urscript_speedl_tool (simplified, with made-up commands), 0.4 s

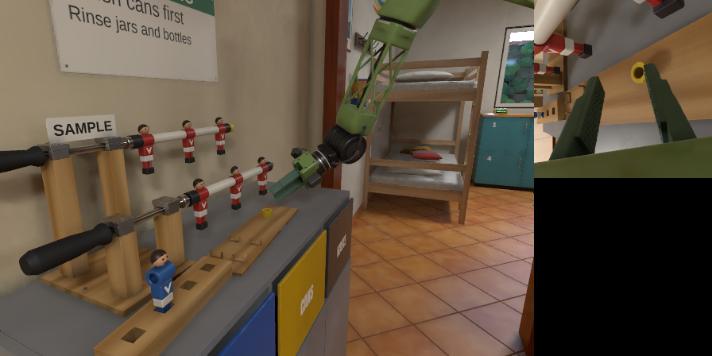R 16 255 838, -82 55 -18, 24 60 76, 43. Camera 1220, 0 24 97, 100 1 0

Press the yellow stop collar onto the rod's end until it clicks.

speedl(in_tool([-0.003, 0.001, 0.005, 0.01, 0.00, -1.46]), a=5)
rq_move(150)
